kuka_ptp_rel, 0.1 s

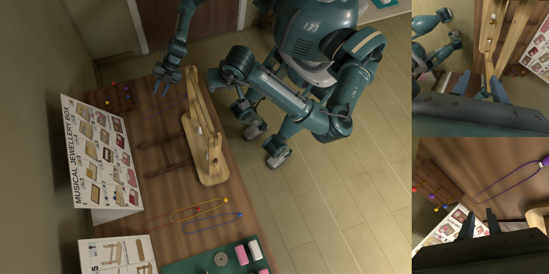R joints 56 52 -67 104 43 -65 0, 561 -241 98, 58 5 -81, -66 61 -44, 26. L joints 99 25 -65 80 110 -103 -52, 471 56 392, -8 -37 -92, 91 -41 8, 45. Torso joints 367. Base. Camera 796 449 1097, -24 -36 -90, -81 58 -2

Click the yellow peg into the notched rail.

R: PTP_REL {A1 0.52, A2 -0.91, A3 1.77, A4 -5.17, A5 3.22, A6 0.77, A7 0.32}
